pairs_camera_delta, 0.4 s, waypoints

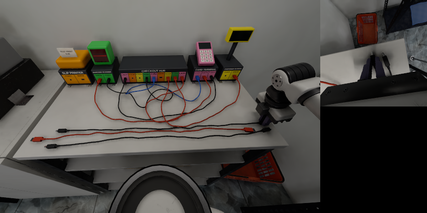R 422 59 492, 30 62 73, 5 75 -66, 11. Base. Head 0 49. Camera 428, 0 -66 -75

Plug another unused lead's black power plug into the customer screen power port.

position x=-12 y=-40 z=-30 rotation rx=+0.1 ry=-5.7 rz=-6.6 grip=-11 | base forward=+0 left=+0 turn_left=+0.0 | head pan=+0.0 tilt=-0.2
